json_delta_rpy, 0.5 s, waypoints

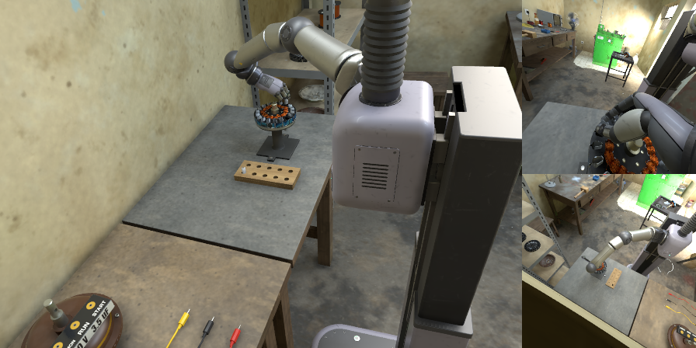R 372 -523 976, -26 -49 -83, -89 45 2, 0, tips 13 30 104, 13 48 105, 6 38 53, -9 36 47. Base. Camera 27 624 1586, 30 -73 -61, -95 -30 -11

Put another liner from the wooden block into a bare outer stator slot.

{"arm": {"position": {"x": 1.5, "y": -0.7, "z": -5.0}, "thumb": {"thumb_x": 0.1, "thumb_y": 8.0, "thumb_z": -2.9}, "index": {"index_x": 1.1, "index_y": -8.9, "index_z": -3.0}, "ring": {"ring_x": 0.0, "ring_y": 0.0, "ring_z": -0.1}}, "base": {"forward": 0.1, "left": 0.0, "turn_left": 0.0}}
